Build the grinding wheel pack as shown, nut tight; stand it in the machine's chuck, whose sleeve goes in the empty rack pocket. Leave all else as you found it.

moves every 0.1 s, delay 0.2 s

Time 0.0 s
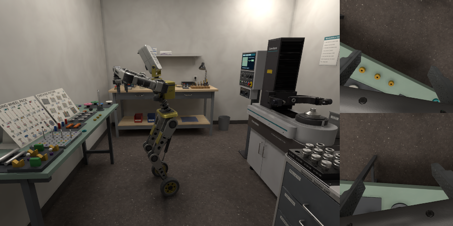C516 R377583762500600500534500406110e417550818 L378574681500600500534500406110e417534622

hold
L498500499501499500500
L492501497503493500500
L482503492506483501500
L470505484510473502500
L459508473514462502500
L449511460517453501500
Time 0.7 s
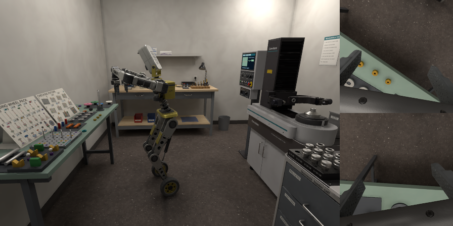C516 R377583762500600500534500406110e417550818 L368576676497599511560511421110e417536619

L443516446518445500500
L442522430519439499500
L446529414519436499500
L454535399519434499500
L466539390517435499500
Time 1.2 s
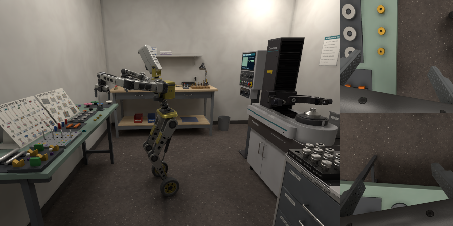C516 R377583762500600500534500406110e417550818 L339587641474592529596520521110e421547606

L480541387515439499500
L494540392512445499500
L505537402510452500500
L511530418507461501500
L512522439504471501500
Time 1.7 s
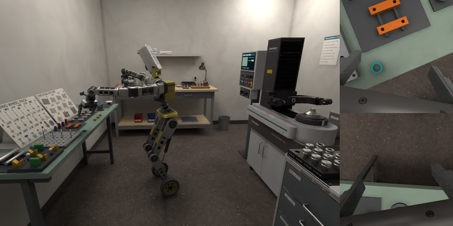C516 R377583762500600500534500406110e417550818 L334608586453587513531503595110e429559595

L509513463502482500500
L504505485501492500500
L501501497
hold
hold
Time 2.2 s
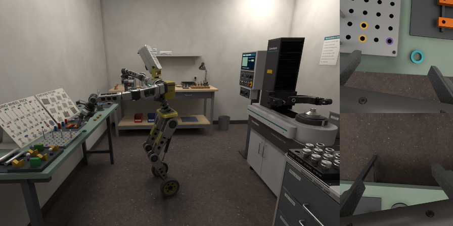C516 R377583762500600500534500406110e417550818 L337613572450587505509500600110e433562592

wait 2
R500500500500501500500
R499499500499503500500
R498499501499504500500
R497499501499505500500
R497499501498507501500
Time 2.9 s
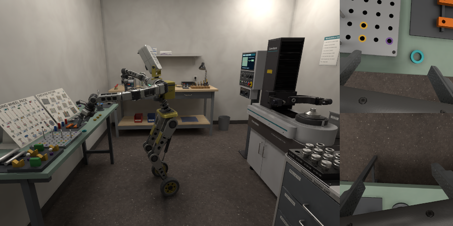C516 R377583762500600499530499405110e417551818 L337613572450587505509500600110e433562591

R497498500497509501500
R496498501497510500500
R495498501497511500500
R495498501497513500500
R494497500496514500500
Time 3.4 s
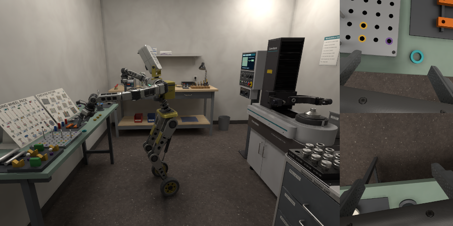C516 R375582763499600495514495401110e417553819 L336613572450587505509500600110e433562591

R493496500496515500500
R493496500495516500500
R493497500495516499500
R492496499495517499500
R491496499494518499500
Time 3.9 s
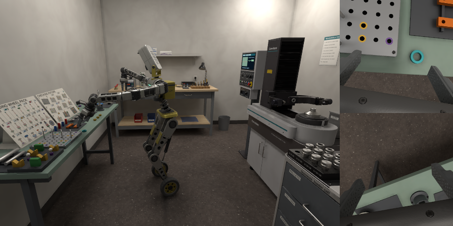C516 R371580763497599487486487402110e417555819 L336613572450587505509500600110e433562591

R491495498494519498500e501501501
R490495498494519498500e499497499
R490495497494519497500e501496499
R489495496493519497500e500493500 Le500503500
R489493496493519497500e508475501
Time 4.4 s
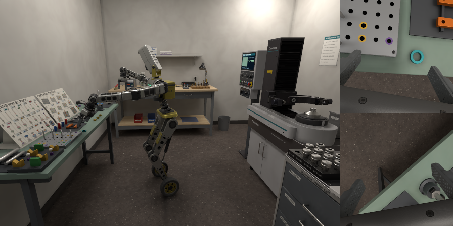C516 R366577762494597477450477417110e417554819 L337613572450587505509500600110e433562591

R489492496494520497500e476540488
R488491496494521496500e480532492 Le500499499
R484491490493522495500e477521491 L499500500
R483487488493525494500e482505491 Le499499500
R484485489493526494500e484501492
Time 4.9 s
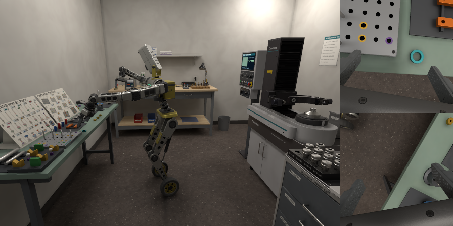C516 R361574761492595470428473436110e414557818 L336613573450587505509500600110e432562592

R485485492493525494500e488497494 Le500499499
R487487494494521495500e491495496
R488488495495519496500e494494496 Le501505500
R488487495495519496500e494493495
R489485496495519496500e495492496 Le500501500
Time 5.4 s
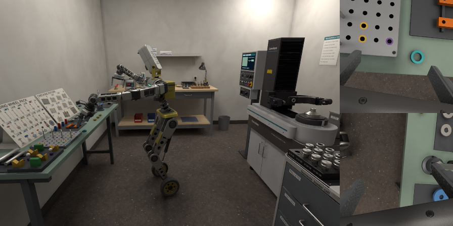C516 R353567756486592463405477478110e408556814 L336613572450587505509500600110e432562592

R490486497496518496500e496491496
R490485498496518496500e496490496
R491485498496518496500e496489496
R491484499496517496500e499489498
R492484500496517497500e499489498
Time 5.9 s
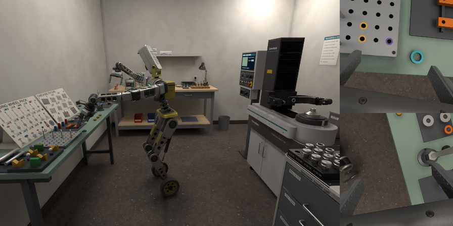C516 R348559755481590462402484510110e406551812 L336613572450587505509500600110e432563592

R492485501496516497500e499490498
R493485502496516497500e501490499
R494485503497515498500e500489498
R494485504497515498500e500490498
R495486504497514498500e502489499
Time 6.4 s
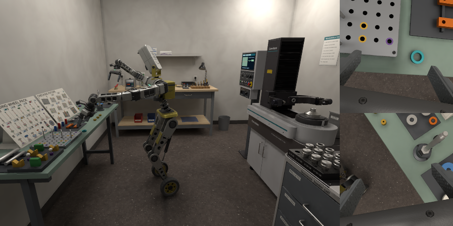C516 R344551756475589462409491539110e405545811 L336613572450587505509500600110e432563592

R495487505497513499500e503491500
R496488505497512499500e503492500
R497490504497511499500e502493500
R498490504497510499500e502494500
R498491504498508499500e503494500
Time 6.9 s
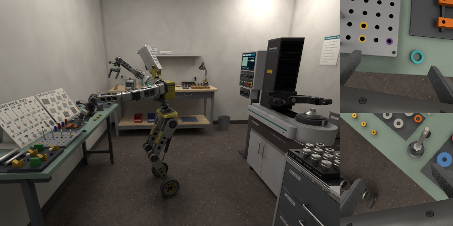C516 R342544758468588464420496560110e406541811 L336613572450587505509500600110e432563592

R498492504498507499500e503494500
R498494503498506499500
R499496503499505500500
R499497502499503500500
R500498501
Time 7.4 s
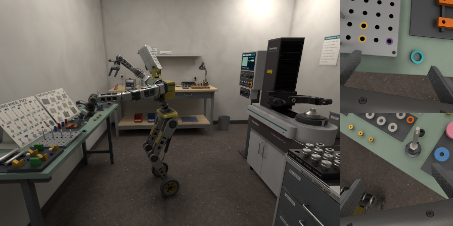C516 R341541760465587465429499570110e407538811 L336613572450587505509500600110e432563592

R500499501500501500500
hold
hold
hold
L498502503499497502500
L496503506499494505473
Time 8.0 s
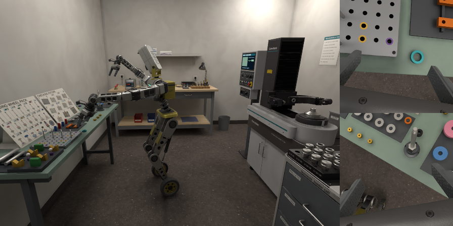C516 R341540761464587465430500571110e407538811 L336613572450587505509500600110e432563592

L495506510499490507500
L493508513499487510460
L491509517498485511469
L491509517498485511500
L491508517499485512500
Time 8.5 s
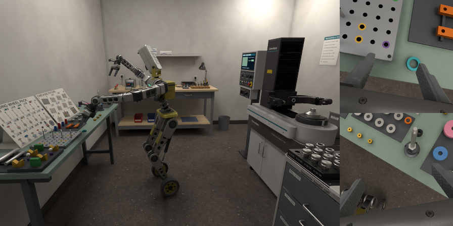C516 R341540761464587465430500571110e407538811 L333616578439579491490503599052e438565587

L493508516499485512500
L493507514499486510500
L494505511499489508500
L496503507499493505500
L499501502500497503500
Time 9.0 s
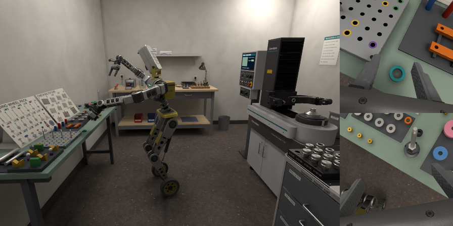C516 R341540761464587465430500571110e407538811 L329620586430566473465501594052e437568588

hold
hold
hold
L500506500
L500512500
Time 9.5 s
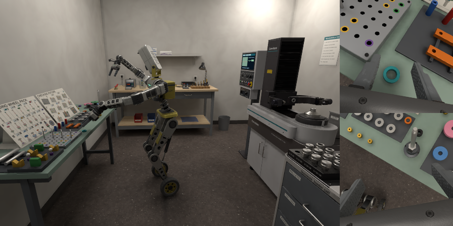C516 R341540761464587465430500571110e407538811 L329620586429564471463500593052e437569588

L500520500
L500524500
L501521500
L501513499
L500506500
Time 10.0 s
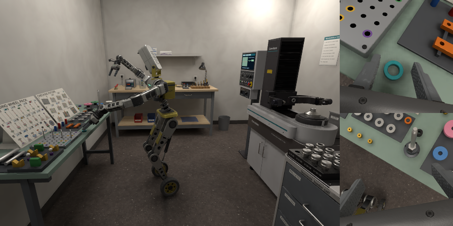C516 R341540761464587465430500571110e407538811 L329630586429564471463500593052e437574590

hold
hold
L500500500500500499460
L500500500500500499460
L500500500500500500460
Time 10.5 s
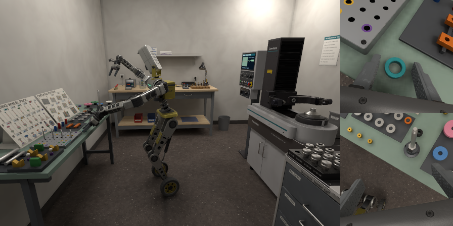C516 R341540761464587465430500571110e407538811 L329631586429564471463500593033e436575591

L500500500500500500490
L500500500500500500490
L500500500500500500490
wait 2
L500495500
L501489500
L507479503
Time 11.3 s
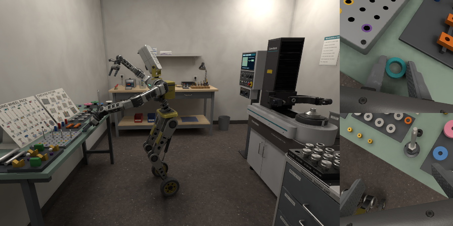C516 R341540761464587465430500571110e407538811 L329631587429565471463500593033e436575591

L514470506500501500500
L523464511500503500500
L531462515500504500500e528480478
L536462517500504500500e530478479
L537462518500505500500
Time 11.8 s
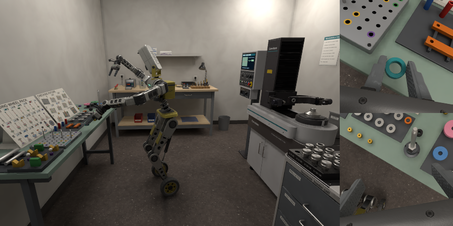C516 R341540761464587465430500571110e407538811 L339615591428564474466500594033e445567582

L537462519500505499500
L537462518500505499500
L537462518500504500500
L537462518500504500500
L537462518500505499500
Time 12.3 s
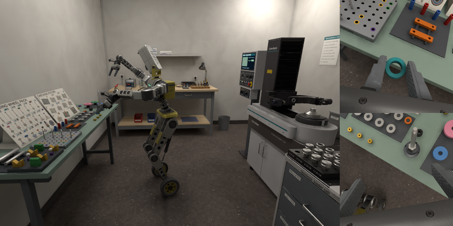C516 R341540761464587465430500571110e407538811 L361593601426564480475501597033e461558574

L537461518501505499500e526482495
L537461518501504500500
R500500500 L536462519500504500500
L536463518500505499500
L533465516500505499500
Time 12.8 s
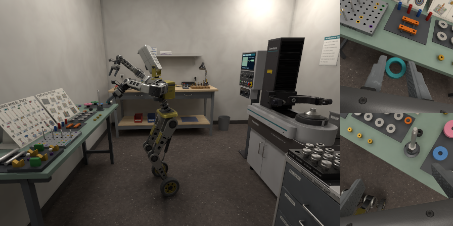C516 R341540761464587465430500571110e407538811 L378574610424564486482500598033e474551572

L525474512
L516484508500502500500
L507492504
hold
L500499501
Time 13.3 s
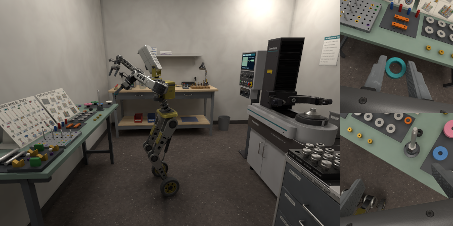C516 R341540761464587465430500571110e407538811 L390562615424564490487500599033e480548572

hold
L500500500
hold
B500500498
B500500491
B500500481
R500500501 L500500501 B500500470
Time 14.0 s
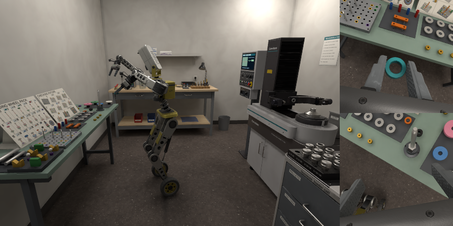C516 R341540761464587465430500572110e408538811 L390562616424564490488500599033e479548572

B500500460
B500500452
R501500501 L499500501 B500500444
B500500436
B500500430
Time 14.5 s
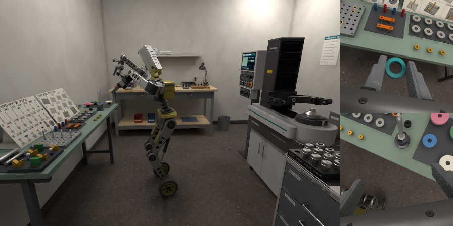C516 R351540780460587470441500581110e426538821 L379562629423564501501500600033e459547573

R500500501 B500500426
B500500422
B500500420
B500500419
B500500419
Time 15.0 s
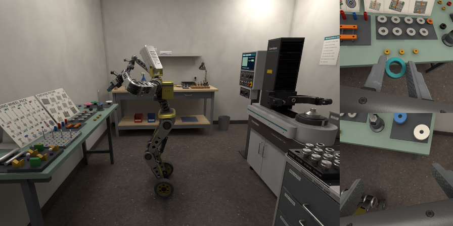C516 R376540811453587482465500594110e461538830 L362563658426564521528500596033e423547583

B500500420
B500500424
B500500428
B500500434
B500500440
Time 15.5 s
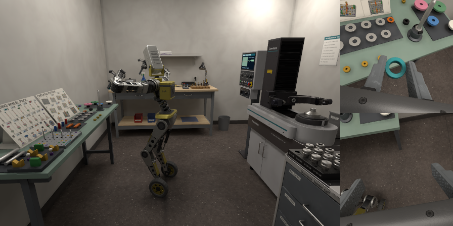C516 R416540837450587498496500600110e499538829 L354562697437564543557500582033e392547603

B500500448
B500500457
R499500499 L500500499 B500500466
B500500476
B500500486
